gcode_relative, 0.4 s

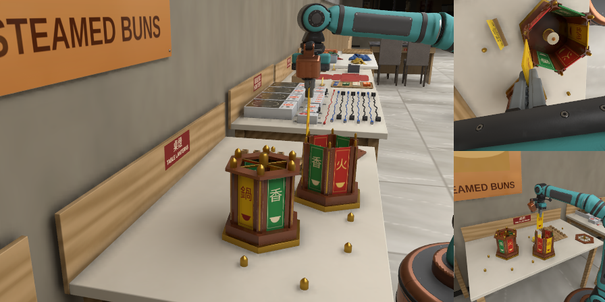R 633 217 341, 0 0 -100, -100 -7 0, 2. Camera 417 1602 580, 32 -90 -29, -94 -33 0

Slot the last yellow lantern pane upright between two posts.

G91 G1 X0.2 Y-0.3 Z-17.4 A0.0 B0.0 C0.0 S0.0
